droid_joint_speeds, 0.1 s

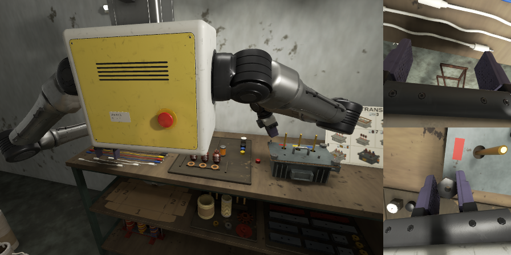R joints 46 56 -62 107 43 -101 -61, 485 -391 167, 11 -43 -90, -97 -25 1, 27. L joints -18 53 -3 115 49 -86 21, 311 440 61, 0 0 -100, 0 -100 0, 94. Torso joints 463. Base. Camera -451 -207 573, 90 22 -38, 22 -97 -4

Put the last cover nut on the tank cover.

[-0.02, -0.01, -0.01, -0.03, -0.02, 0.03, 0.00, 0.99, 0.00, 0.00, 0.00, 0.00, 0.00, 0.00, 0.00, 0.00, 0.000, 0.000, 0.000, 0.00]
